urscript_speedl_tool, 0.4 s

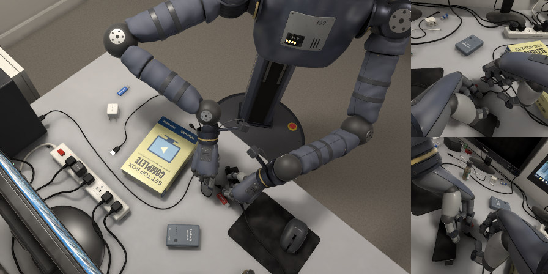R 98 997 396, 21 97 -9, -21 -5 -98, 7, tips 18 31 107, 18 63 108, 6 43 74, -10 40 66, -21 39 59. L 137 1003 386, -38 77 51, 52 -28 81, 11, tips 15 -28 125, 15 -65 125, 6 -43 74, -10 -40 66, -22 -39 59. Base. Camera 1028, 6 88 48, 100 -7 0

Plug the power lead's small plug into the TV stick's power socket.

speedl(in_tool([0.024, 0.022, 0.058, -0.12, -0.17, 0.40]), a=5) # right
rq_move(236) # right
set_thumb([0.000, 0.000, 0.000]) # right
set_index([0.000, 0.000, 0.000]) # right
set_middle([0.000, 0.000, 0.000]) # right
set_ring([0.000, 0.000, 0.000]) # right
set_little([0.000, 0.000, 0.000]) # right
speedl(in_tool([0.000, 0.000, 0.000, 0.00, 0.00, 0.00]), a=5) # left
rq_move(221) # left
set_thumb([0.000, 0.000, 0.000]) # left
set_index([-0.001, -0.003, 0.002]) # left
set_middle([0.000, 0.000, 0.000]) # left
set_ring([0.000, 0.000, 0.000]) # left
set_little([0.000, 0.000, 0.000]) # left
set_base([0.000, 0.000, 0.000])
